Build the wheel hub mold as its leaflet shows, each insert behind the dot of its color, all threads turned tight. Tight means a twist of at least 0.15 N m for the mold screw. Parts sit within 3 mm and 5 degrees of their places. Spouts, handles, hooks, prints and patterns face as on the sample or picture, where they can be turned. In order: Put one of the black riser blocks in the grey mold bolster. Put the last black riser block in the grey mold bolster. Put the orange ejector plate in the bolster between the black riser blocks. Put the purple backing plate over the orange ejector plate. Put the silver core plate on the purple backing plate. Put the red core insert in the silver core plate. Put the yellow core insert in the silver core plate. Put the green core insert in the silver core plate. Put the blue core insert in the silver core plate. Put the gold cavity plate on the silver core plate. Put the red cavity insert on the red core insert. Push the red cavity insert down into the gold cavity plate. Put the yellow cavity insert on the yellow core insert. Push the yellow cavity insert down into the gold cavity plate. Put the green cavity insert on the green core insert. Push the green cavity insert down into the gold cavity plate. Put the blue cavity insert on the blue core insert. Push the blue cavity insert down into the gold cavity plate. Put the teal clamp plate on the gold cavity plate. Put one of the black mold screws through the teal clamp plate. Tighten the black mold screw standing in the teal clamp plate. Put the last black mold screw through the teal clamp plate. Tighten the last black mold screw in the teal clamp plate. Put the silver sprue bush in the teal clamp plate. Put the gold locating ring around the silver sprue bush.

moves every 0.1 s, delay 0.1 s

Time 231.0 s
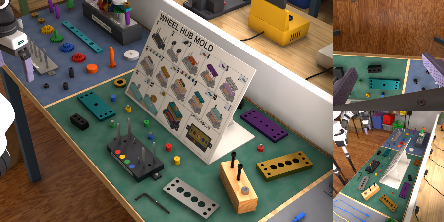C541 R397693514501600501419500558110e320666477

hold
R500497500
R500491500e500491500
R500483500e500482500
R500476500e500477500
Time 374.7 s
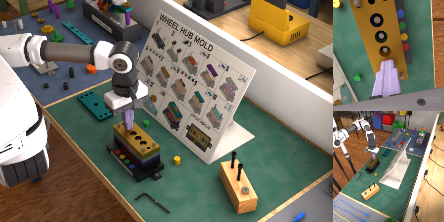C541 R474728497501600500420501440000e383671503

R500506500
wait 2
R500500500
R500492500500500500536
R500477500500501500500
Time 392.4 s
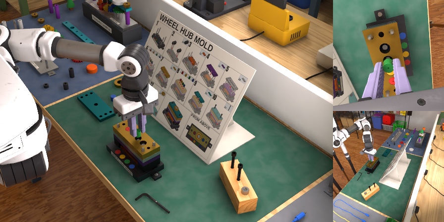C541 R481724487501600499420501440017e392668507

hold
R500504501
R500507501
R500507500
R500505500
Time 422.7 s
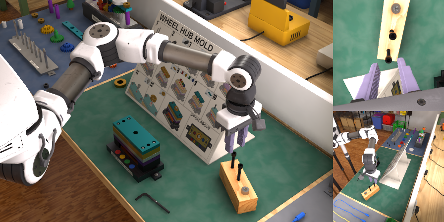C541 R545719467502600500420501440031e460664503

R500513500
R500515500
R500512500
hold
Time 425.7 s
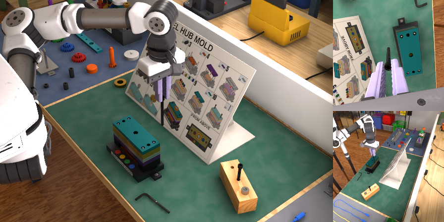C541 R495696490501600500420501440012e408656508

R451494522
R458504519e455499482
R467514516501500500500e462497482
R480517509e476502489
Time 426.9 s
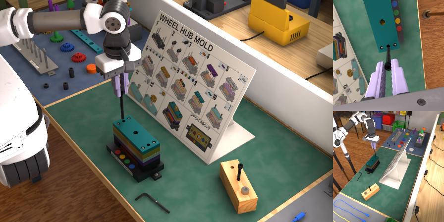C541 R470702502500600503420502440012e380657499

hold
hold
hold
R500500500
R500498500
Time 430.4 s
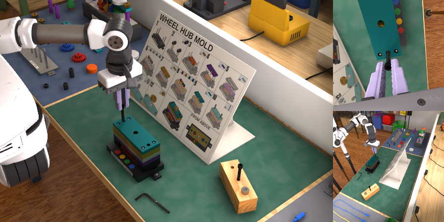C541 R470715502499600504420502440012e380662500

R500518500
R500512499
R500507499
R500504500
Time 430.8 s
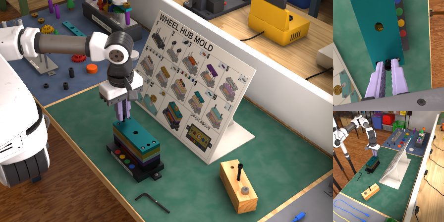C541 R470723502499600504420502440012e380666501

hold
hold
R500501500500500500512
hold
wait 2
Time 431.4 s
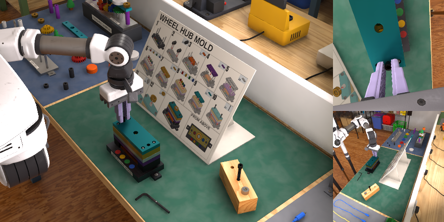C541 R470724501499600504420502440012e380666501

hold
hold
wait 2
R500498500
R500495500
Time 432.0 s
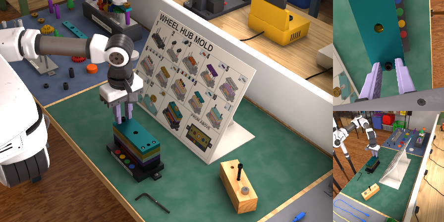C541 R470724501499600504420502440024e380666501

R500494501499500499500
R499494501497500498500
R499498501497500498500
R500503500498500499500
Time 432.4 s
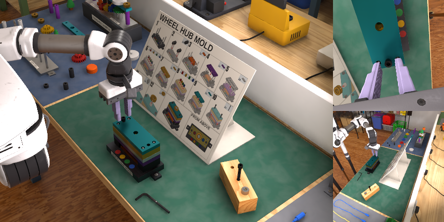C541 R470722502501600502420502440024e379666501

R500506500
hold
hold
hold
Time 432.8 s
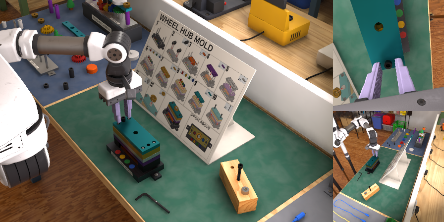C541 R470724502501600500420501440024e378668501

R500503500500493500500
R500505500500486500500
R500504500500480500500
R500501500500474500500
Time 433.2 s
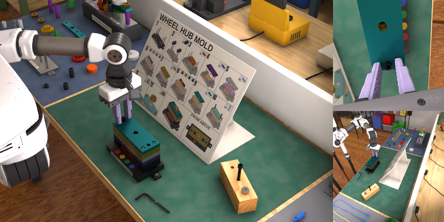C541 R470725502501600501429501430024e378667500

R500500500500463500500
R500500500500454500500
R500500500499449500500
R500500499499447500500
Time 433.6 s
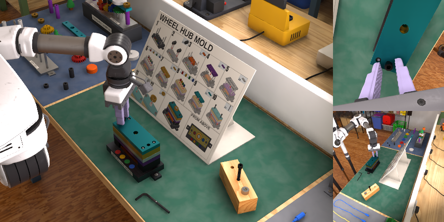C541 R470725502501600501478501402024e378664500

R500500500500447500500
R500500500500447500500
R500500500500447500500
R500500500500447500500
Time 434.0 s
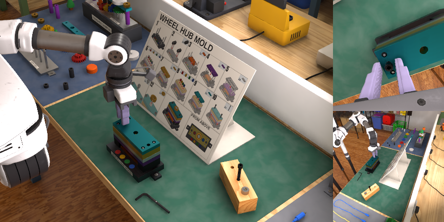C541 R470725502501600500553500415024e379657498

R500500500500448500500e500490497
R500500500500448500500e499504501
R500500500500447500500
R500500500499447500500e501497499
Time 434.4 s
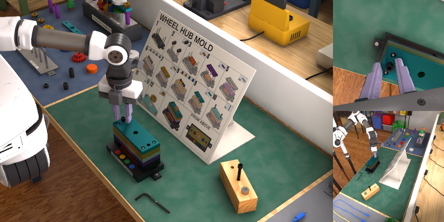C541 R470725502501600501597499476024e379654497

R500500500499447500500e499505502
R501500500500447500500
R500500500500447500500e503493498
R500500500500449500500e501496498
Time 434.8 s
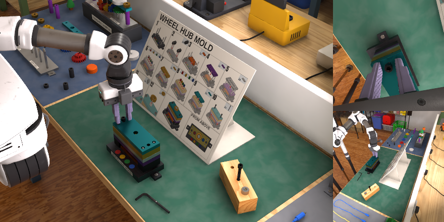C541 R470725502501600500586499551024e379654497

R500500500500458500500e499505501
R500500500500472500476
R500500500500495500500e500505502
R500500500500517500500
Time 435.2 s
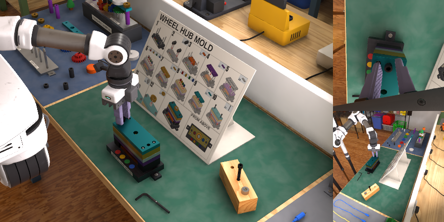C541 R470725502501600501550499587024e379654497

R500500500500536500500
R500500500500548500500
R500500500500553500500
R500500500501553500500
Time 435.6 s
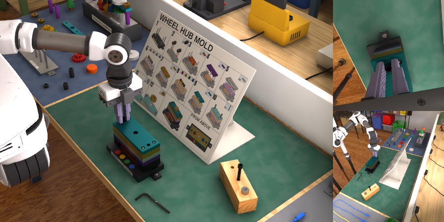C541 R470725502501600500588499548012e379658498

R500500500501553500500e499517504
R499500500500554500500
R499500500500554500500
R499500500500554500500
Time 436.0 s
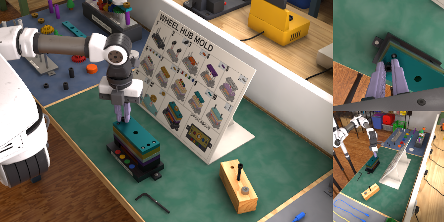C541 R470725502501600500596499472012e379664500

R499500500500554500500
R499500500500554500500
R499500500500554500500
R499499500500554500500
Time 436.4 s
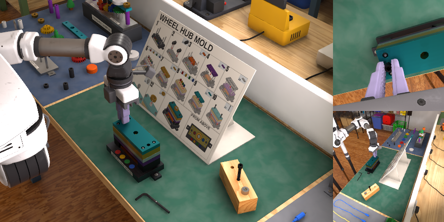C541 R470725502501600500547500412012e379669501

R499499501501554500500
R498499501501554500500e499512501
R498499501501553500500
R498499501501553501500
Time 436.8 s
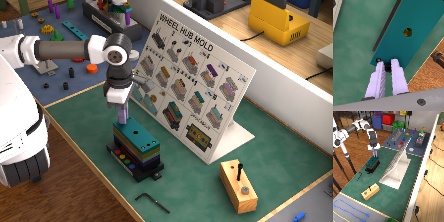C541 R470725501502600500471501404012e379674502

R499499501501554501500
R499499501501554500500
R499499502501554500500
R499499502501554500500
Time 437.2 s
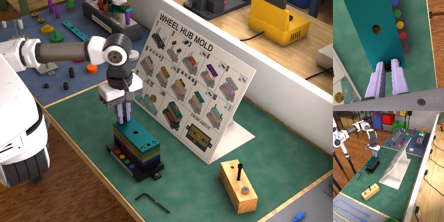C541 R470725501501600500412501453012e379678502

R499499502501554500500
R499499502501554500500e500492499
R499499502501553500500
R499499502501553500500
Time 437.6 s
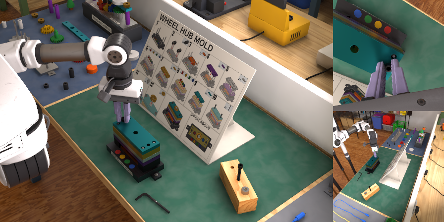C541 R470725501501600500405501530012e379679502

R499499502501554500500
R500499502501552500500
R500499502501543500500
R500499502501531500500
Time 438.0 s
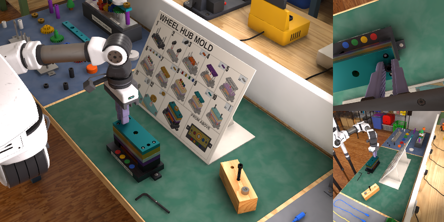C541 R470725501501600500451501587012e380681503

R500499501501517500500
hold
hold
R500498501501493500510
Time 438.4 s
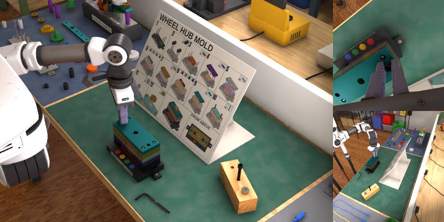C541 R470725501501600500471500596012e380682503

R500498501500485500500
R500498501500478499500
R500499501500472500500
R500500500500461500500
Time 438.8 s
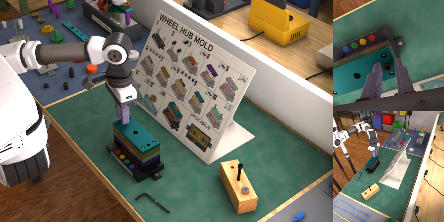C541 R470725502501600500449501586022e380681503

R500500500500450500500
R500500500500445500500
R500500500500444500500
R500500499500443500500
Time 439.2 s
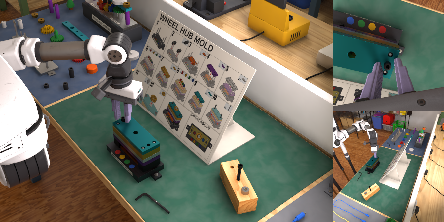C541 R470725502501600501405501531022e379677502

R500500499500443500500
R500500500499444500500
R500500500499444500500
R500500500500443500500
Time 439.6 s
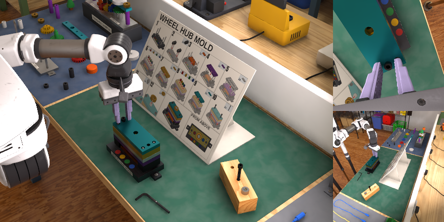C541 R470725502501600500413501451022e379672502

R500500500500443500500
R500500500500444500500e499490498
R500500500500444500500
R500500500500443500500
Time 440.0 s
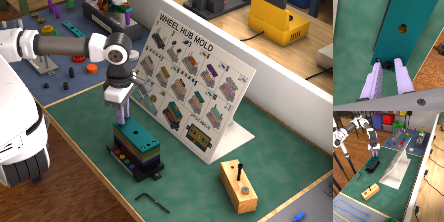C541 R470725502501600500476501403022e379667501

R500500500500443500500
R500500500500444500500
R500500500500444500500
R500500500500443500500e501488497
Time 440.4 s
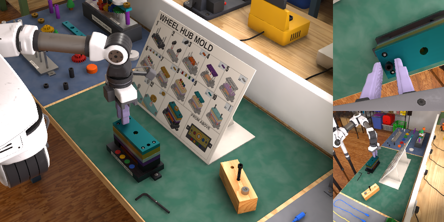C541 R470725502501600500555500417022e379661499

R500500500500443500500
R500500500500444500500
R500500500500444500500
R500500500500443500500e498498499
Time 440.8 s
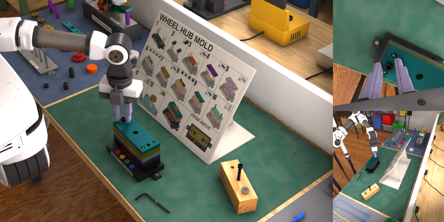C541 R470725502501600500599499484022e379655498

R500500500500443500500e497502500
R500500500500444500500
R500500500500446500500e500503501
R500499500500455500500
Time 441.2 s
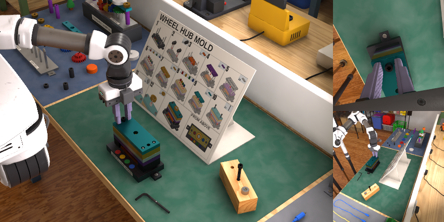C541 R470725502501600501579499562022e380652497

R500500500500469500478e499503501
R500500500500493500500
R501500499500516500500
R500500500500536500500
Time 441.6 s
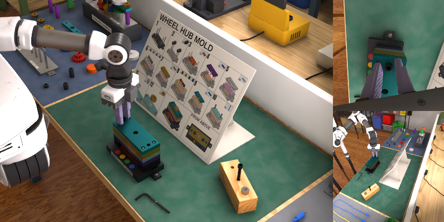C541 R470725502501600501561499579022e379655498

R500500500500548500500
R500500501500553500500
R500500501500554500500
R500500500500554500500
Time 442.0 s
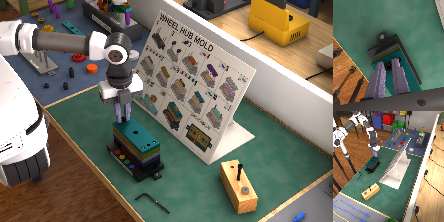C541 R470725502501600500596499527012e379659499

R499500500501554500500e499516503
R499500500500554500500
R499500500500553500500
R499500500500553500500
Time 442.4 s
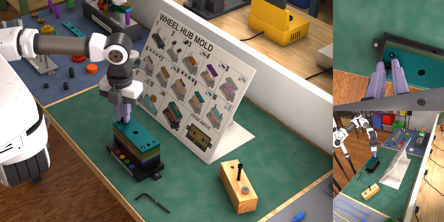C541 R470725502501600500587499451012e379666500

R499500500500554500500
R499500500500554500500
R499500500500554500500
R498500501501554500500
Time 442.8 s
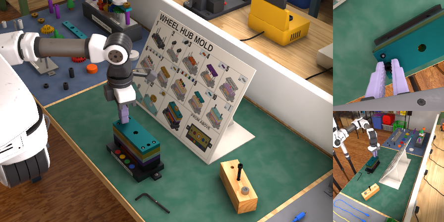C541 R470725502501600500527500404012e379670501

R498500501501554500500
R498500501500554500500
R498500501501554501500
R498500501501554501500e502511502
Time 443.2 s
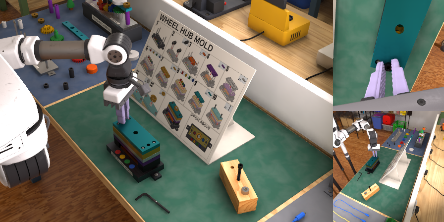C541 R470725501502600500450501413012e379675502

R499500501501553501500
R499500502500553500500
R499500502501554500500
R499499502501554500500e498495499
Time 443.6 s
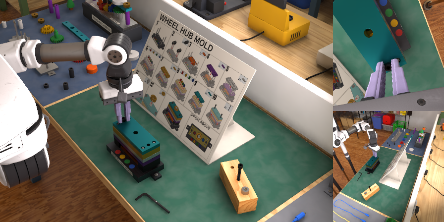C541 R470725501501600500404501473012e379679502

R499499502501554500500e497488498
R499499502501554500500
R499499502501554500500
R499499502501553500500
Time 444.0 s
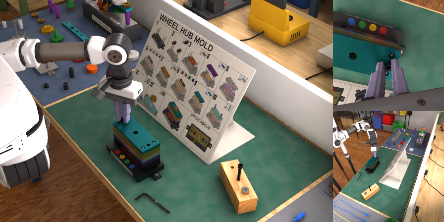C541 R470725501501600500413501550012e379678502

R500499502501551500500
R500499502501543500500
R500499502501532500500
R500499501501517500500
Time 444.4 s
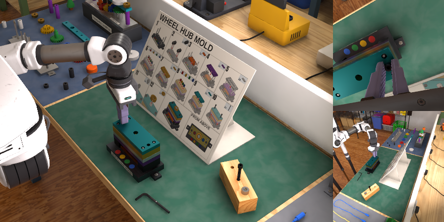C541 R470725501501600500464501593012e380681503

hold
hold
R500499501501489500510
R500499501501476500500
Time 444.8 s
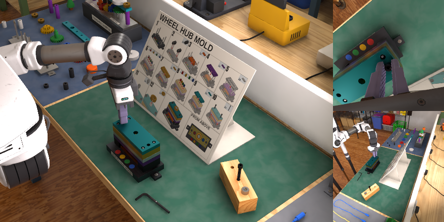C541 R470725501501600500472500596012e380682503

R500499501500462500500
R500499501500452500500
R500500501500446500500
R500500500500446500500
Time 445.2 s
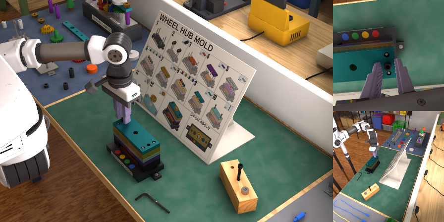C541 R470725502501600500424500565022e379679502

R500500500500446500500
R500500500500446500500
R500500500500446500500e499492499
R500500500500446500500
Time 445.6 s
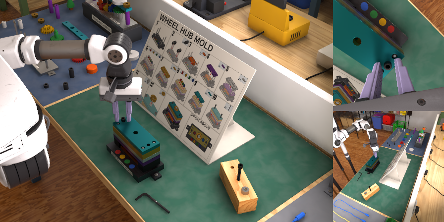C541 R470725502501600501402501481022e379674502

R500500500500446500500
R500500499500446500500
R500500499500446499500
R500500500500447500500
